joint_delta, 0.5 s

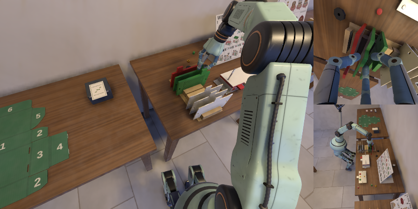R joints 20 35 62 19 79 148, 563 -141 145, 0 27 -96, -99 -12 -3, 30, tips 0 -23 147, 20 11 147, -20 12 147. Torso joints 173. Base. Head -10 56. Camera 49 198 611, 55 -10 -83, -17 -98 0

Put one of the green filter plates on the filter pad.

R500501502500497499487t500507500i495497500m505497500 B500500500
